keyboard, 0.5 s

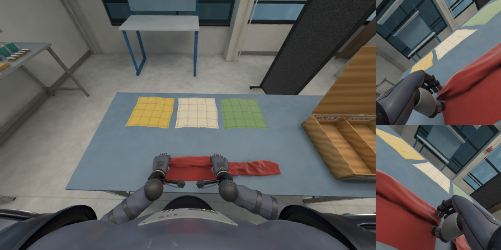R 136 679 221, 1 97 23, 1 -23 97, 28, tips 15 25 124, 21 69 125, 4 69 125, -12 70 122, -28 71 110. L -110 679 224, 1 97 24, -1 24 -97, 29, tips 15 -25 124, 21 -69 125, 4 -69 125, -13 -69 122, -28 -71 110. Base. Head 0 54. Camera 716, 0 81 58, 100 0 0

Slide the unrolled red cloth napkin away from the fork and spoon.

R> r18 w12 k8 z10 thumb 0 -4 0 index 0 4 0 middle 0 5 0 ring 0 3 0 little 0 5 0 L> r16 w12 k8 z10 thumb 0 3 0 index 0 -4 0 middle 0 -3 0 ring 0 -4 0 little 0 -2 0
